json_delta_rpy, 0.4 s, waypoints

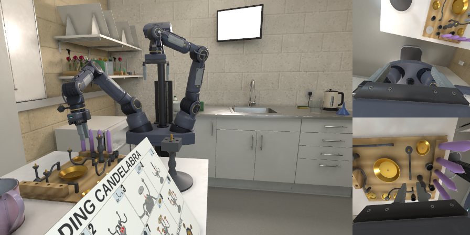R 535 -296 1052, 0 15 -99, -100 5 0, 26. L 309 16 1317, 0 0 -100, 0 -100 0, 110. Base. Camera 1436 192 1330, -98 -6 -20, -6 100 -1

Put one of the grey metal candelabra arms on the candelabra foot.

{"right": {"position": {"x": 4.5, "y": -0.4, "z": -4.9}, "rotation": {"roll": 0.1, "pitch": -0.1, "yaw": -1.9}}, "left": {"position": {"x": -0.4, "y": 0.3, "z": 0.2}, "rotation": {"roll": -0.1, "pitch": 0.0, "yaw": 0.0}}}
